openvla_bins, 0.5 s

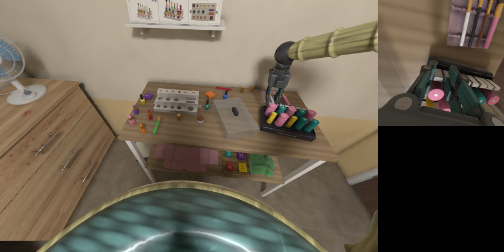R 450 -146 741, 15 71 69, 95 10 -31, 29. Camera 581, 0 -64 -77

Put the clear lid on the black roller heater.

111 115 110 128 122 124 66
